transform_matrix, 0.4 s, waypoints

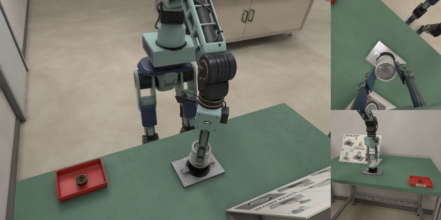R 613 -107 963, 0 0 -100, -85 53 0, 57. Base. Camera 1011 -373 1506, -72 26 -65, 32 95 3
matrix: -0.526 -0.850 0.005 0.613 -0.850 0.526 0.000 -0.107 -0.002 -0.004 -1.000 0.963; gripper: 0.057
base: 0.000 0.000 0.000

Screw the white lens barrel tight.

matrix: -0.993 -0.116 0.005 0.613 -0.116 0.993 -0.003 -0.108 -0.005 -0.003 -1.000 0.963; gripper: 0.044
